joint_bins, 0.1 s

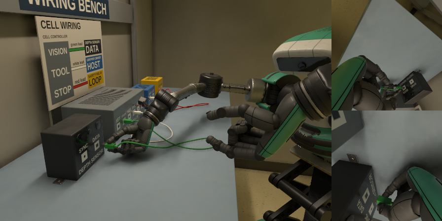R joints 120 24 -96 67 -108 43 34, 842 -60 52, 94 35 -1, 0 0 -100, 2, tips 17 34 124, 16 58 125, 7 45 64, -10 42 57, -22 42 52. L joints 143 59 -98 71 129 -71 145, 703 279 215, 65 -76 -5, 5 -2 100, 15, tips 15 -25 124, 15 -69 126, 7 -43 74, -10 -40 66, -22 -39 60. Torso joints 77. Base. Camera 905 621 370, -30 -90 -30, -95 32 0

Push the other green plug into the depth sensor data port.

127 126 129 121 132 127 121 0 127 129 128 128 128 128 128 128 128 128 128 128 128 128 128 128 128 128 128 128 128 128 42 128 128 128 128 128 128 128 128 128 128 128 128 128 128 128 128 128 128 128
